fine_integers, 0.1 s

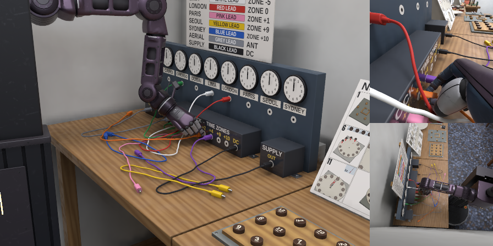R -22 -597 32, 9 -62 -78, -99 -15 1, 0, tips 7 33 102, 13 52 106, 6 38 53, -9 36 47, -19 35 43. Base. Camera -1236 -51 492, 88 -36 -31, -38 -93 0
-2216,-59685,3193,19822,-16913,6973,0,653,3332,10242,1296,5182,10589,583,3761,5273,-859,3637,4689,-1863,3489,4285,0,0,0

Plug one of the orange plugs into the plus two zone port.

-1723,-60450,3134,19871,-16798,7105,0,1541,5391,9316,1778,2509,9357,579,3761,5262,-867,3654,4666,-1837,3488,4283,15,-20,5
